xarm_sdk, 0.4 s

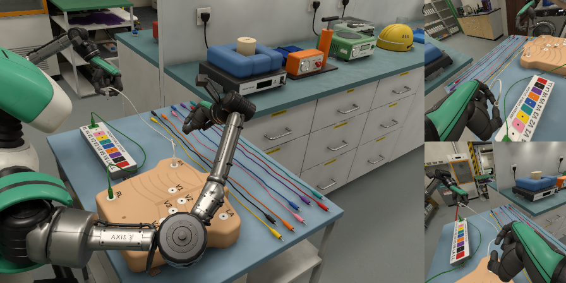R 535 -68 1029, -53 44 -73, 64 77 0, 5, tips 18 33 107, 18 62 108, 7 43 74, -10 40 66, -21 39 59. L 448 288 997, -26 -27 -93, -86 50 9, 2, tips 18 -35 106, 18 -58 107, 6 -45 62, -10 -43 56, -22 -42 51. Base. Camera 95 -792 1523, 51 68 -53, 82 -57 5
right.set_servo_cartesian([535.0, -67.7, 1029.1, -179.9, -43.4, 140.2])
right.set_gripper_position(42)
right.move_thumb(17.6, 32.6, 106.5)
right.move_index(18.1, 61.7, 107.6)
right.move_middle(6.5, 43.0, 73.9)
right.move_ring(-9.8, 39.8, 66.4)
right.move_little(-21.5, 39.4, 59.3)
left.set_servo_cartesian([448.0, 287.8, 996.5, 174.3, -21.2, -118.0])
left.set_gripper_position(14)
left.move_thumb(17.6, -35.0, 106.0)
left.move_index(18.4, -57.8, 107.5)
left.move_middle(6.4, -45.2, 62.4)
left.move_ring(-9.8, -43.2, 55.6)
left.move_little(-21.9, -42.2, 50.6)
base.move(0.0, 0.0, 0.0)

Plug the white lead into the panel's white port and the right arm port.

right.set_servo_cartesian([534.8, -67.7, 1029.2, -179.9, -43.4, 140.2])
right.set_gripper_position(46)
right.move_thumb(17.5, 32.5, 106.6)
right.move_index(18.0, 61.8, 107.8)
right.move_middle(6.5, 43.2, 73.2)
right.move_ring(-9.9, 39.8, 66.4)
right.move_little(-20.9, 39.6, 58.7)
left.set_servo_cartesian([406.8, 293.3, 992.2, 176.4, -35.4, -123.8])
left.set_gripper_position(0)
left.move_thumb(18.1, -40.0, 103.5)
left.move_index(19.0, -53.2, 104.9)
left.move_middle(6.5, -45.2, 62.4)
left.move_ring(-9.9, -43.4, 55.5)
left.move_little(-21.2, -41.4, 51.1)
